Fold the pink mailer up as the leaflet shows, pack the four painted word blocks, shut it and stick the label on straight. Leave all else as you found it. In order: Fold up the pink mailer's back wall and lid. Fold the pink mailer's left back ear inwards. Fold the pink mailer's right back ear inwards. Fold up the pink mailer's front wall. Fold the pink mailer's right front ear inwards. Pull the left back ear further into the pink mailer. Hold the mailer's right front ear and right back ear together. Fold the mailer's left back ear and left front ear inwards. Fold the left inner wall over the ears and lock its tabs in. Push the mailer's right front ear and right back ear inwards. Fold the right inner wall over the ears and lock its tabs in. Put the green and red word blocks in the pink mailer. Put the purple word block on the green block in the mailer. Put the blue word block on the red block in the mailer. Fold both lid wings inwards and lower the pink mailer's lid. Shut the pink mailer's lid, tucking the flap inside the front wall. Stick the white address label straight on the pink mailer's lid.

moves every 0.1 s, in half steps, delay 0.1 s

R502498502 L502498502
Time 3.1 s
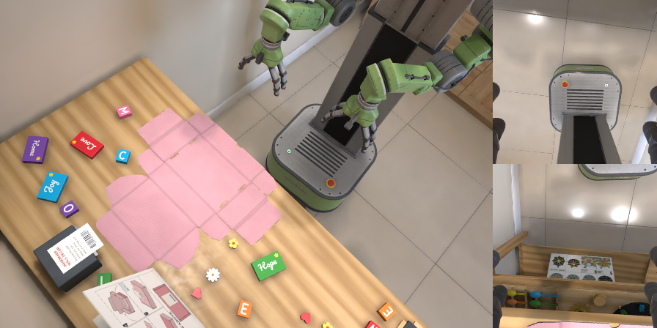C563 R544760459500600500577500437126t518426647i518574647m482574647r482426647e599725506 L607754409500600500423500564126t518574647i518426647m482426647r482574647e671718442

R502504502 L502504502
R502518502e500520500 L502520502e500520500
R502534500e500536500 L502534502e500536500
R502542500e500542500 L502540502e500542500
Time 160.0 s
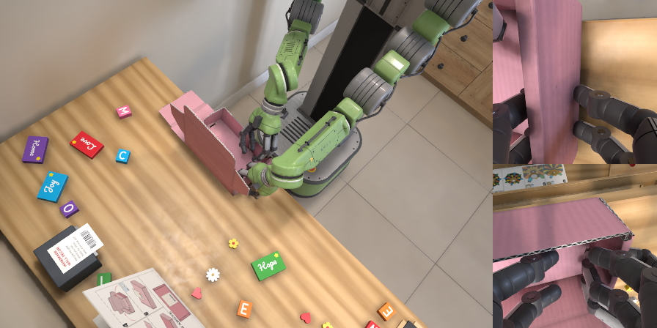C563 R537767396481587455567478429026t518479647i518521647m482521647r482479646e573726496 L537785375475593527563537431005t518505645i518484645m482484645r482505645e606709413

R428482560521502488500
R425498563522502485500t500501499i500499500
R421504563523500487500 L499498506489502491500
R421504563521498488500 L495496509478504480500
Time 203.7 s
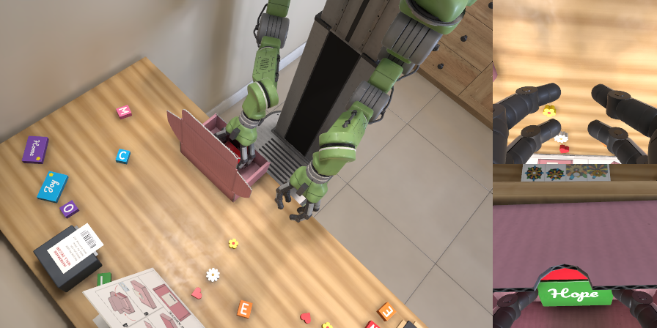C563 R521784397472591471572500430086t519449646i518550646m482544647r482456646e551742490 L561756346479595478572500430027t518522646i518479646m482479646r482521646e614729418

Ri500509500m500511500r500490500
Rt500498500i500509500
Rt500501500
Ri500503500
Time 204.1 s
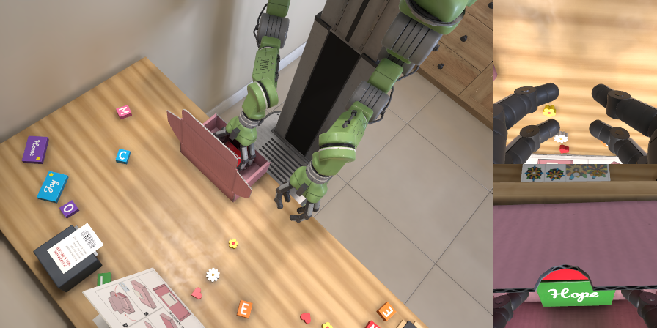C563 R521784397472591471572500430099t519444646i518559647m482554647r482446646e551742490 L561756346479595478572500430027t518522647i518478646m482478646r482522646e614729418

Ri500499500
Ri500498500
Ri500497500
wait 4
R498500502
hold
hold
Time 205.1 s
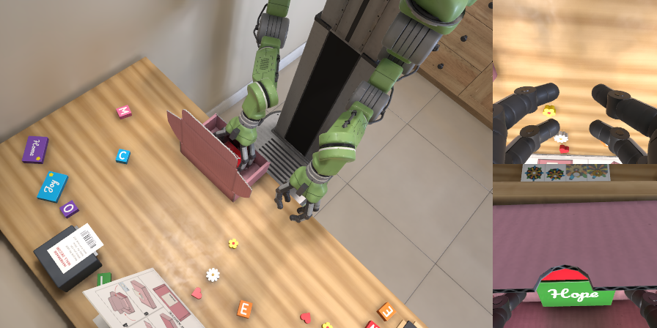C563 R520784397472591471572500430097t519445646i518558646m482555647r482445646e550742490 L561756346479595478572500430027t518522647i518478646m482478646r482522646e614729418

hold
R507458509t500494500i500506500m500506500r500494500
R512416517i500507500m500507500r500493500
R507396523500502500500t500495500i500504500
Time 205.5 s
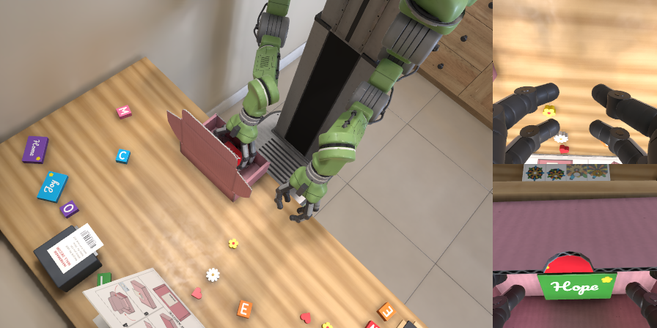C563 R522776398472591471572500431106t519440646i518562647m482559647r482441646e551740490 L561756346479595478572500430027t518522647i518478646m482478646r482522646e614729418

R492404533500506500500i500499500
R461428545500510498500
R434452554500516498500
R416472558502518500500
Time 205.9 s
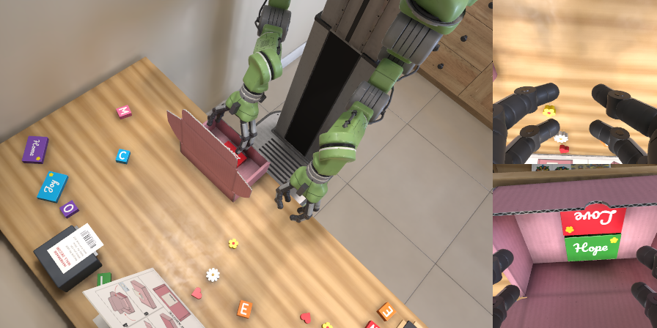C563 R514761407471591472567499426107t519439646i518562647m482561647r482439646e550735493 L561756346479595478572500430027t518522647i518478646m482478646r482522646e614729418

R412480558502518500500
R412482560502518500500
R414482560502520500500
R414484560500520502500
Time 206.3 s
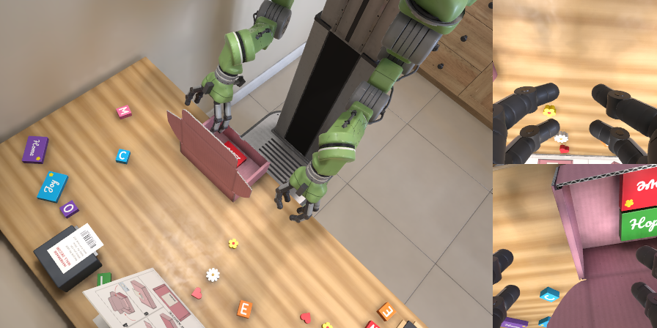C563 R494757421468592477556499417107t519438646i518562647m482561647r482439646e549733494 L561756346479595478572500430027t518522647i518478646m482478646r482522646e614729418

R412486560500520502500
R410486557502520500500
R407488549502520500500
R403496533500520502500
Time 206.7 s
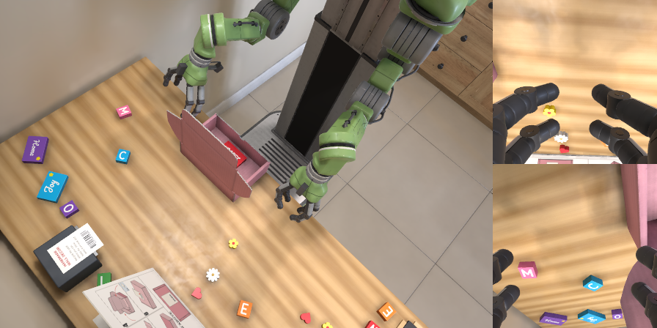C563 R474754431466592482544499410107t519438646i518562647m482561647r482439646e545732492 L561756346479595478572500430027t518522647i518478646m482478646r482522646e614729418

R399506517500520502500
R398512502502520502500
R396516490502520502500
R397520483500518502500
